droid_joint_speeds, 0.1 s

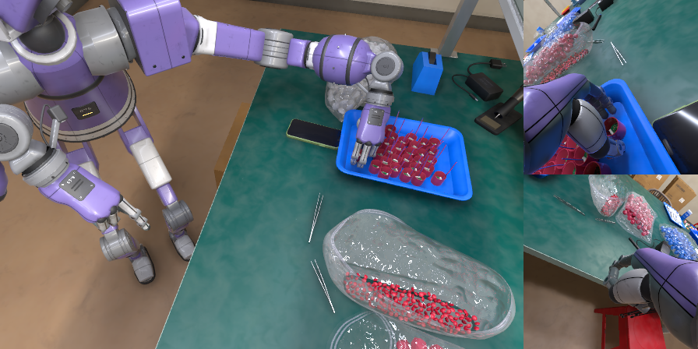R joints 104 36 -59 143 66 -100 60, 369 -33 908, -9 -5 -99, 81 57 -10, 0, tips 33 78 95, 29 110 122, 5 40 64, -10 38 59. L joints 34 64 22 67 93 -89 -74, 410 560 775, 0 0 -100, -70 72 0, 44, tips 15 -17 124, 23 -76 125, 6 -76 125, -10 -40 65. Torso joints 306. Camera 777 36 1453, -51 32 -80, 52 85 1

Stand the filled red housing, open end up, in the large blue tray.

[0.00, 0.00, 0.00, 0.00, 0.00, 0.00, 0.00, 1.00, 0.000, 0.000, 0.000, 0.000, 0.000, 0.000, 0.000, 0.000, 0.000, 0.000, 0.000, 0.000, -0.03, 0.11, 0.12, 0.13, 0.06, -0.12, 0.16, 0.54, 0.000, 0.000, 0.000, 0.000, 0.000, 0.000, 0.000, 0.000, 0.000, 0.000, 0.000, 0.000, 0.000]
